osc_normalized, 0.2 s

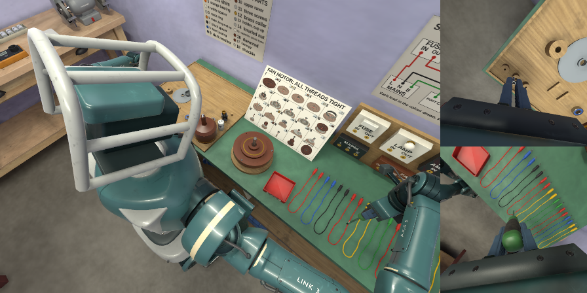R 401 -508 272, 0 0 -100, 89 -46 0, 29. L 352 636 84, 0 0 -100, 51 -86 0, 8. Base. Camera -10 -288 928, 36 37 -85, 67 -74 -3

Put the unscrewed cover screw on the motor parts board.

[0.000, 0.000, 0.000, 0.000, 0.000, 0.000, 0.99, -0.024, 0.113, -0.052, -0.013, 0.006, -0.056, 0.90, 0.000, 0.000, 0.000]
